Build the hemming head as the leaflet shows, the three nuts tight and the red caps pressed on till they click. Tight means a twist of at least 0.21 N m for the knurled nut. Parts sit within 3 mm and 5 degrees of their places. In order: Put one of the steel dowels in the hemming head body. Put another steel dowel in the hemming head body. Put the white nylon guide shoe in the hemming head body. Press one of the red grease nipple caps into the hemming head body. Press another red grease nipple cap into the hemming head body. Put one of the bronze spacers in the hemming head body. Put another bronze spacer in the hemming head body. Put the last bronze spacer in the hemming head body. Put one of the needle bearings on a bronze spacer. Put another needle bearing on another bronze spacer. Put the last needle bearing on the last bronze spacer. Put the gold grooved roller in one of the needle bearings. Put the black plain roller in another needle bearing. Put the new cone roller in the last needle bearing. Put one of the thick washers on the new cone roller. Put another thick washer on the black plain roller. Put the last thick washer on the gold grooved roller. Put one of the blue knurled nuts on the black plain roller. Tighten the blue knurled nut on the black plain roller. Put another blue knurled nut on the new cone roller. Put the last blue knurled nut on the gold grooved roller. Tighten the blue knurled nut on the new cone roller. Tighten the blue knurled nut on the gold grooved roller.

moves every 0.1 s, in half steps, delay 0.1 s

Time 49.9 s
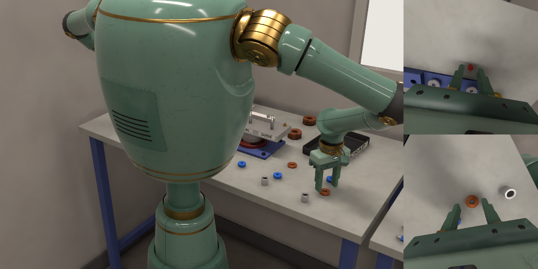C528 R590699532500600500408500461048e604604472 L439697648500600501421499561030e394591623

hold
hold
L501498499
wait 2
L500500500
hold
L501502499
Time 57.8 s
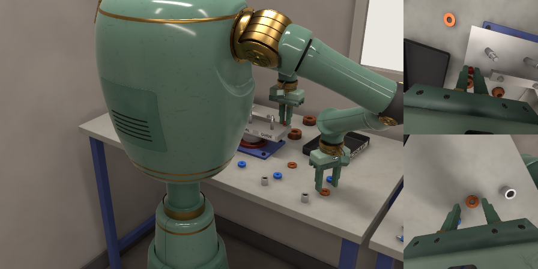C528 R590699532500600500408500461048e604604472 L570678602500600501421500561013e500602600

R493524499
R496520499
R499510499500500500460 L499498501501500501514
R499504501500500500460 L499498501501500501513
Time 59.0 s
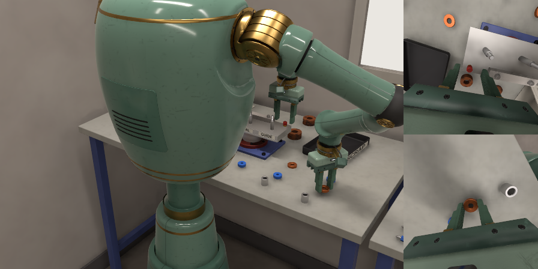C528 R587698535499600500406500467030e604605474 L568671602500600501421499561048e497600606

R463442574500534500500 L432424492
R461442582500538500500 L409442489
R459442584500538500500e504502575 L400468488
R461442582500538500500 L401508486
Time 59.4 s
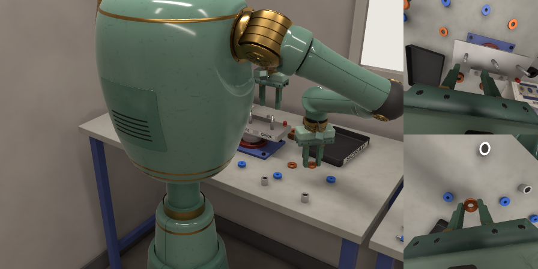C528 R579685552500600501400500494030e605606487 L550659599501600501421500561048e482594623

R462442581500538500500 L407544486
R461442582500538500500 L417568487
R462442584500538500500 L424580489
R462442584500538500500 L425582490
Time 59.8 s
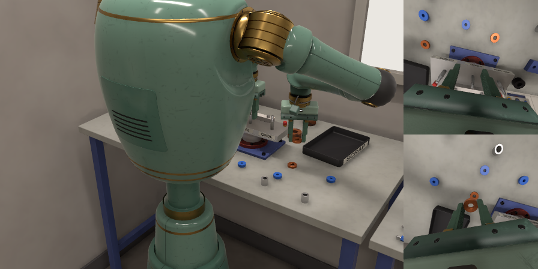C528 R570672570500600500402500522030e603605506 L532672596500600501421500561048e469602628

R461442582500538500500 L426580489
R459450584500540500500 L426582489
R461464585501540501500 L429580489
R465490575501534501500 L441570492
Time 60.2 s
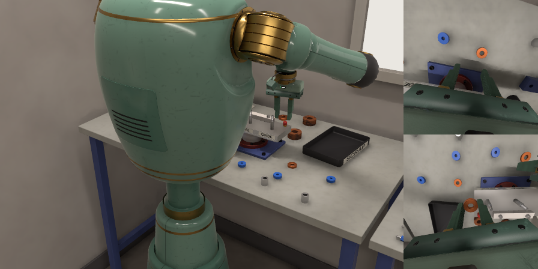C528 R561662588499600500413500550030e598600525 L516690594500600500421500561048e456612626

R473512555501526499500 L458556494
R487514530501514499500 L479532496
R497506508
hold
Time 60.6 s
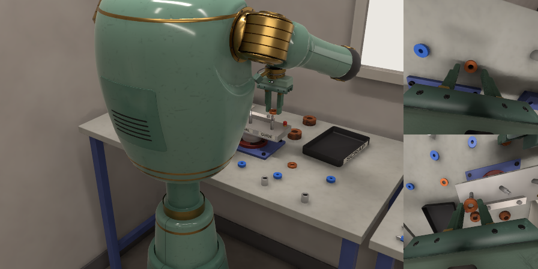C528 R557664596500600500420500560030e593601532 L510698593500600501421500561048e452616625

hold
R499498499 L500500500
hold
R500500500500502500500
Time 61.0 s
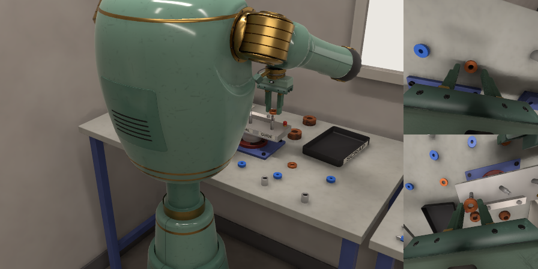C528 R557664596500600500420500560030e593601532 L511698593500600501421500561048e452616625

hold
hold
R499498499 L501498499
hold
hold
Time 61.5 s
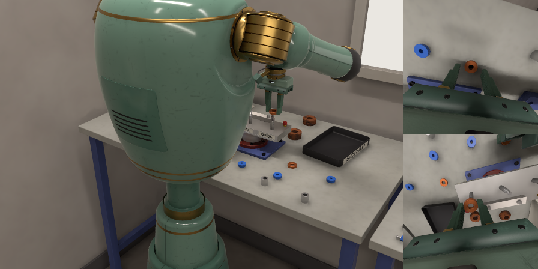C528 R557664596500600500421500561030e593601532 L511698593500600501421500561048e452616625

hold
R499506499
R494514497
R494526497 L499500499
R499534499
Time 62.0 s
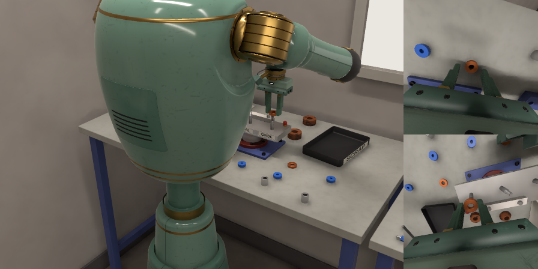C528 R557665595500600500421500561030e592602532 L511698593500600501421500561048e452616625

R500530500
R499520499
R499510499
hold
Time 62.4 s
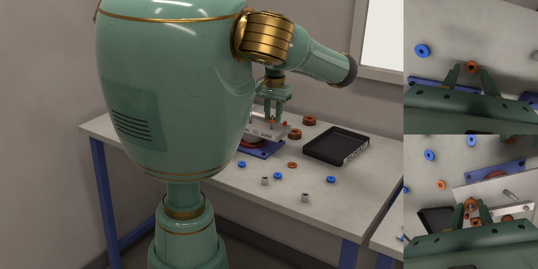C528 R556672595499600500421500561030e590606532 L511698593500600501421500561048e452616625

hold
hold
R500524500 L499512499
R500546500 L497524500
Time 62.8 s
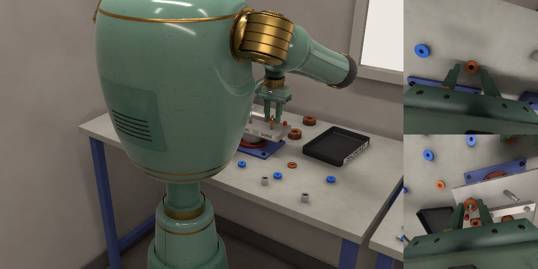C528 R556674595499600500421500561030e590607532 L511699593500600501421500561048e452616624

R501538499 L497522500
R501516499503498500515 L500512500500500500460
R501504499501500501512 L500504497500500500460
R500500500500500500500 L500500497500500500460
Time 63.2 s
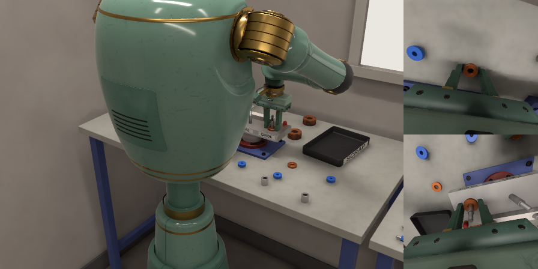C528 R557679595499600500420499560044e588609531 L510702593500600500421500561030e452618623

hold
R499496499 L500494503
R500472497500502500500 L503474508
R503446494500506500500 L507452516
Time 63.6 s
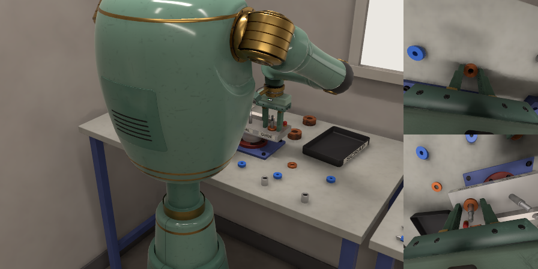C528 R557677595499600500421499561042e589608531 L511700594500600500421500561030e452617624

R507426484500514500500 L513432530
R514422472500526500506 L517422542
R528448452499544501500 L521418547
R539488435499558501500 L523418548
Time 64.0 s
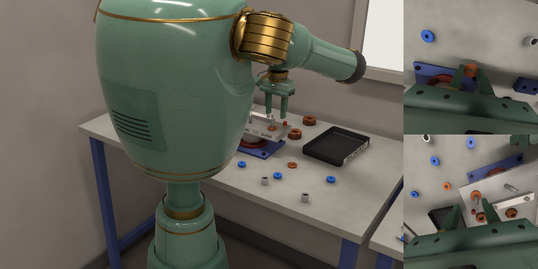C528 R560663589499600501434499575048e597600526 L514684602500600500421500561030e451607630

R538532436499558501500 L521420547
R531566446499550501500 L521420549
R524584456499540499500 L523424554
R521588462499532499500 L524434558
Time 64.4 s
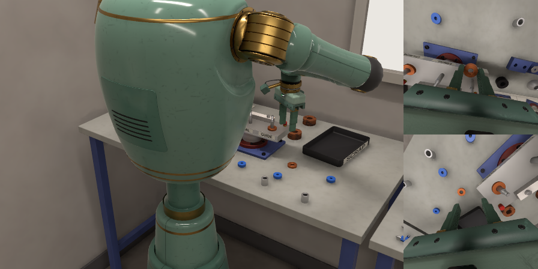C528 R568675578499600500467500594048e601605514 L519667613500600500421500561030e452596635

R518592467500526500500 L523466554
R515590473501522499500 L520498545
R511578480501516499500 L510508527
R507558487500512500500 L503502508
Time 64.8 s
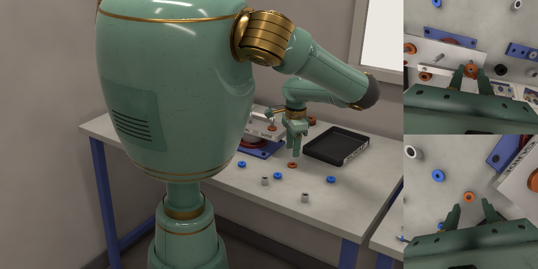C528 R571692572499600500483500598048e599611510 L522664622499600500421500561030e453594636

R503530494
R500510497
hold
R500498500
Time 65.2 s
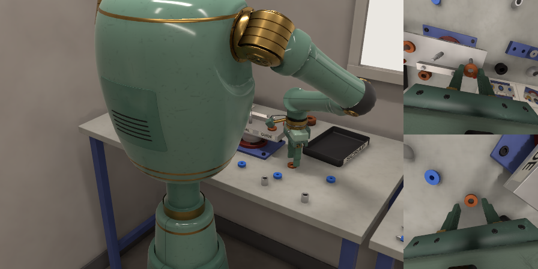C528 R572698571499600500486500599048e596615508 L523664622500600500421500561030e453594636

hold
hold
L499506499
L499514499
L500526500
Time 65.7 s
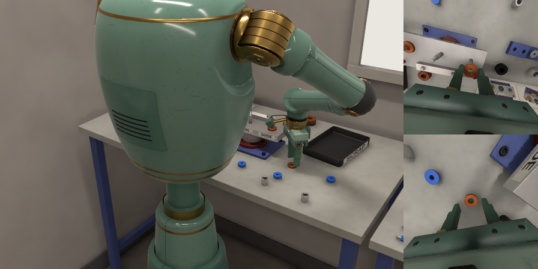C528 R572698571499600500486500599048e596615509 L522665622500600500421500561030e453595635

L500534500
L499530499
L499520499
L500508500
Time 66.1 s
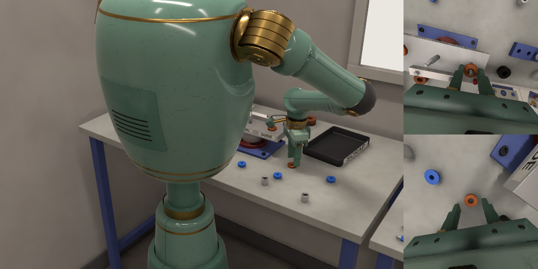C528 R572698571499600500486500599048e596615509 L523671622500600500421500561030e454598634

hold
hold
R497514500 L499524499
R494526500 L499546499
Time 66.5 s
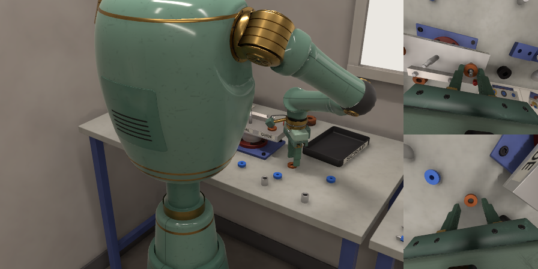C528 R572698571499600500486500599048e596615509 L523672623500600500421500561030e454598634

R494522500 L501538499
R497510500 L501516499
L499504499
hold
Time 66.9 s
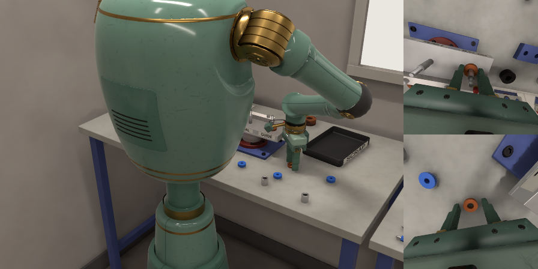C528 R571703572499600500486500599048e594617509 L523679622500600500421500561030e455602632

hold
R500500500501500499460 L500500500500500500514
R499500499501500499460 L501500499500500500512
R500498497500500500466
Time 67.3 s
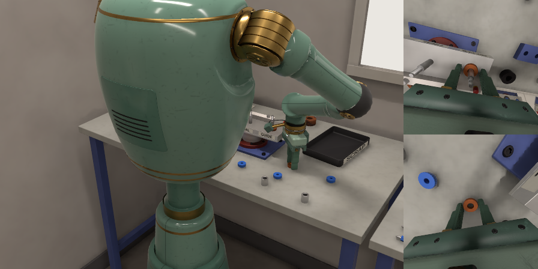C528 R571703571500600500486500599031e594617509 L523679622500600500421500561042e455603632

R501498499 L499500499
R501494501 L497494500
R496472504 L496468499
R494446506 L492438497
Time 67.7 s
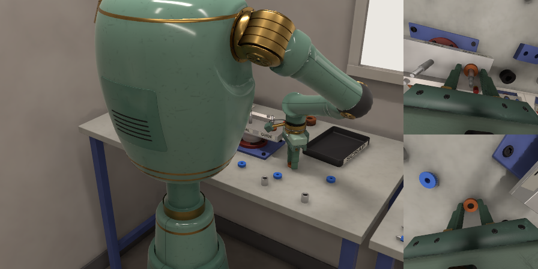C528 R571700572500600500486500599031e595616509 L522677622500600500421500561042e454601633

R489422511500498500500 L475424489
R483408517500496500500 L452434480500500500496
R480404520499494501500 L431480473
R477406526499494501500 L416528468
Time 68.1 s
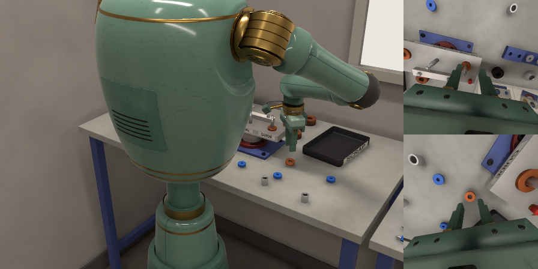C528 R568681575500600501484499599008e600609511 L513665618501600501421500561038e445594637

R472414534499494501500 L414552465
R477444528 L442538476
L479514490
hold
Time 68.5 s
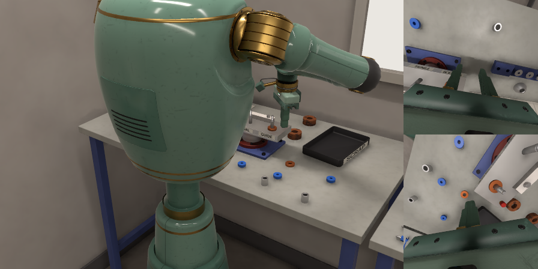C528 R564669580499600500481499598000e600603517 L501673613500600500421500561038e435598635

R501500499500500500540 L501500499
R504510493500508500540 L486510494
R511528483500520500536 L463524486
R517552477500528500500 L442538476
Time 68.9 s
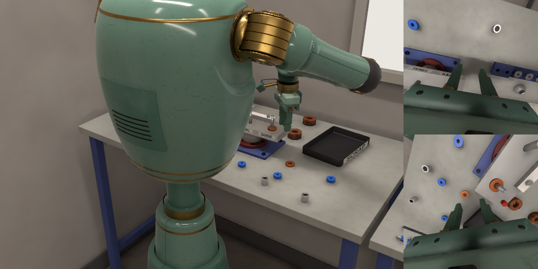C528 R565672578499600500488500599048e601604515 L498675612500600500421500561038e433599635

R520570477500530500500 L429548469
R517582477500526500500 L424554466
R514586483501520499500 L421556466
R508576489501514499500 L432552472
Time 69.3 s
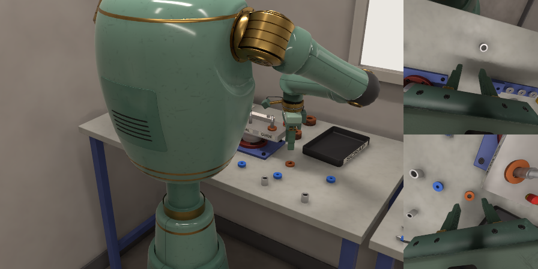C528 R569690574499600500508500600048e598612511 L482687605500600500421500561038e420604630

R506558491501510499500 L448546479
R504536496 L469532486
R501516499500502500500 L489514494
hold
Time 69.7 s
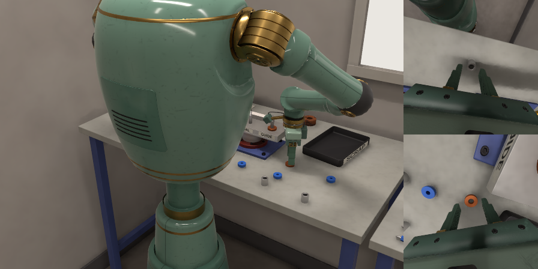C528 R570698573499600500513500599048e595616510 L474694601500600500421500561038e416606628

L500500500
hold
hold
R500512500
R499524501
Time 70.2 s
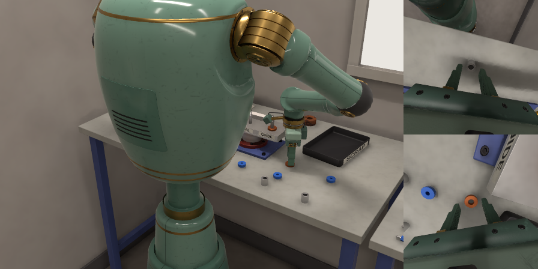C528 R570700573499600500513500599048e594617510 L474694601500600500421500561038e416606628

R499520501
R500508500
R500502500
hold
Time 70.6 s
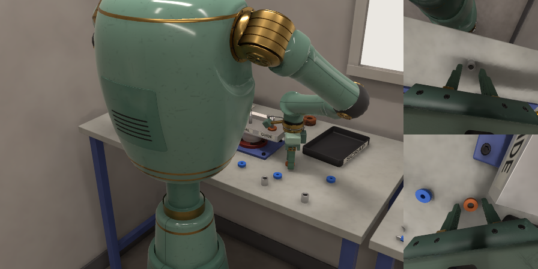C528 R570702574499600500513500599048e593618511 L474694601500600500421500561038e416606628

hold
R499500499500500500460
R499500499500500500460
R501500499500500500466
hold
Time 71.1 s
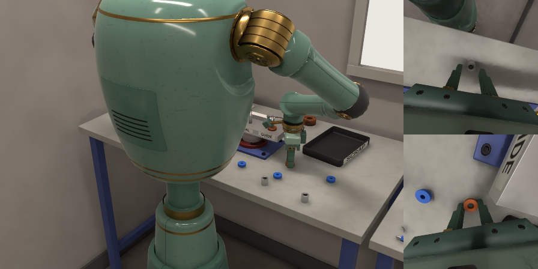C528 R569702574499600500513500599030e593618511 L474694601500600500421500561038e416606628

R500496500
R497472503
R494446506500498500500
R490422510500494500500
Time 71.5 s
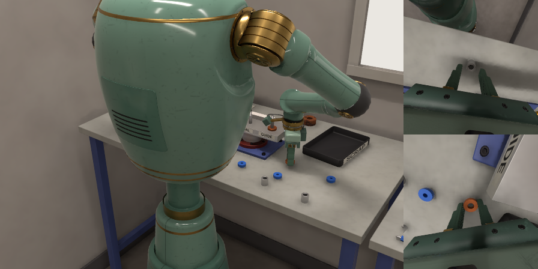C528 R569697574499600500512500599030e595616510 L474694601500600500421500561038e416606628

R486410514500492500500
R483404520500492500500
R480406523499492501500
R476408530499488501500
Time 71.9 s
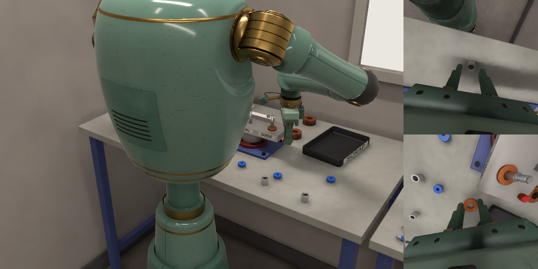C528 R566677578499600501506499600030e599608514 L474694601500600500421500561038e416606628

R470412535499484501500
R462422547500482500500
R453438555499478499500
R446464565499472499500
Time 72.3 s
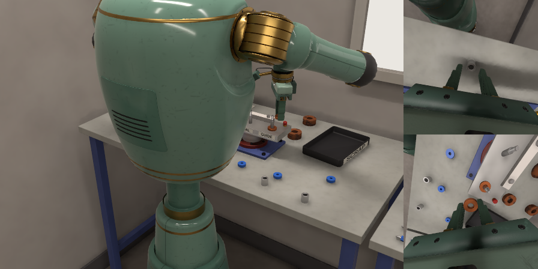C528 R558660587500600500492500600030e598599526 L474694601500600500421500561038e416606628

R441488574500470500500
R438506577501468501500
R441514574503470500500
R451520558503476500500
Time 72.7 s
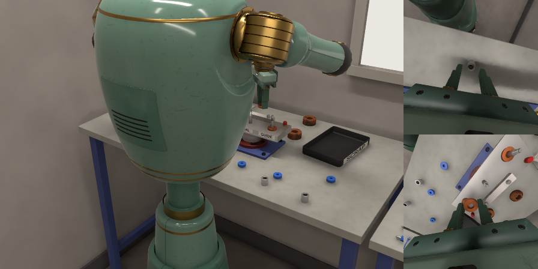C528 R545660603499600499469500595030e584600542 L474694601500600500421500561038e416606628

R465524541503482500500
R482516521503490500500
R496506507
hold
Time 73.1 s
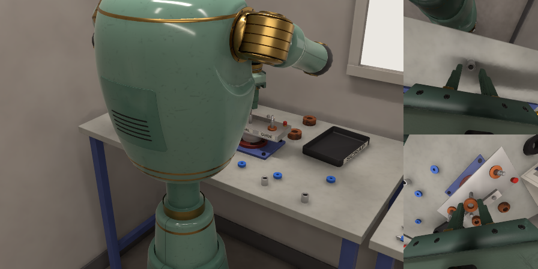C528 R540663609499600500461499592030e578602546 L474694601500600500421500561038e416606628

R500500500500500500500
hold
hold
R497506497
